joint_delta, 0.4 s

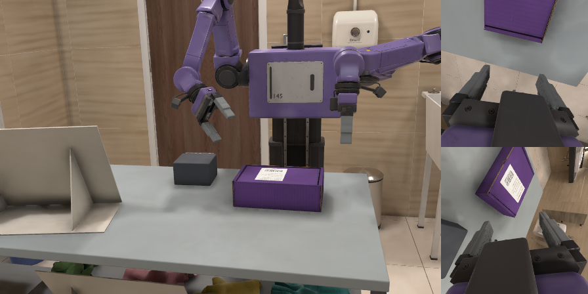R joints 165 0 -15 130 -111 58 -59, 478 -200 195, 48 61 -63, 39 49 78, 94. L joints 117 44 69 108 -57 -90 -6, 520 154 171, 23 -2 -97, -97 6 -23, 94. Torso joints 726. Base. Camera 1769 61 493, -94 -20 -26, -19 98 -4

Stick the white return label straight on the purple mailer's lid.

R498492498500503508497500 L504546497524487496483500 B500500500
